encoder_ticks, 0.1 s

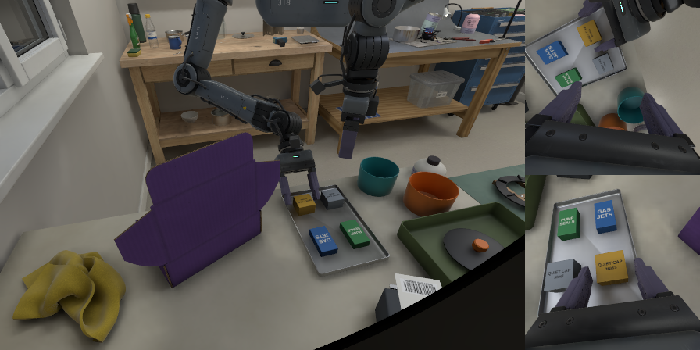R joints 20 24 -69 99 18 -52 -142, 486 0 31, 70 25 -67, 34 -94 1, 68. L joints 100 23 -113 105 -69 4 -112, 445 98 182, 0 0 -100, -97 22 0, 94. Torso joints 699. Camera 1052 -50 533, -79 -8 -60, -9 100 -1
2273,2322,1265,3172,2256,1455,434,68,3188,2311,760,3245,1262,2095,773,94,699

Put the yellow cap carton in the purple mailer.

2270,2323,1270,3170,2248,1463,441,28,3188,2312,760,3246,1262,2095,774,94,699
